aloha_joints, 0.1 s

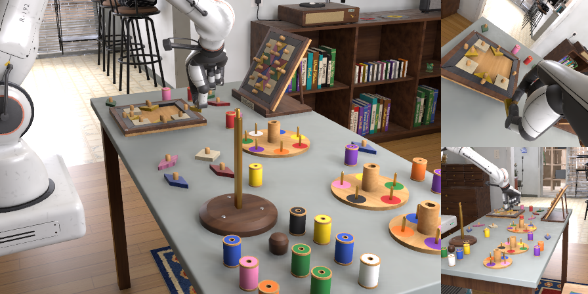R joints -12 19 107 36 57 -114, 566 246 829, 1 4 -100, 21 98 4, 0, tips 24 51 154, 26 79 156, 9 64 89, -14 60 80, -31 60 73. Torso joints 382. Base. Camera 75 -1003 1246, 38 85 -37, 91 -41 -1
[-0.202, 0.325, 1.873, 0.620, 0.987, -1.998, 0.00, 0.024, 0.051, 0.154, 0.026, 0.079, 0.156, 0.009, 0.064, 0.089, -0.014, 0.060, 0.080, -0.031, 0.060, 0.073, 0.382, 0.000, 0.000, 0.000]

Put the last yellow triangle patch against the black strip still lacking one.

[-0.290, 0.403, 1.765, 0.582, 1.062, -2.034, 0.00, 0.025, 0.056, 0.152, 0.027, 0.074, 0.154, 0.009, 0.064, 0.089, -0.014, 0.060, 0.080, -0.031, 0.060, 0.072, 0.382, 0.000, 0.000, 0.000]
